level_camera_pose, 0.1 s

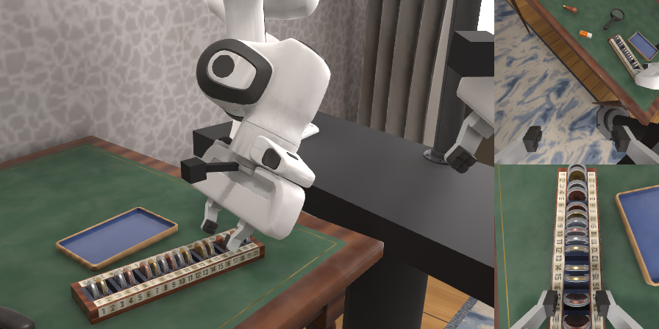R -36 391 696, -45 84 -32, -59 0 81, 43. L 189 182 398, -59 81 3, -12 -13 98, 80. Camera 435, 0 38 92, 100 0 0
R491598424455584468441500581043 L547545349441581503488487598080

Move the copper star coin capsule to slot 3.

R491599424455584468441500581043
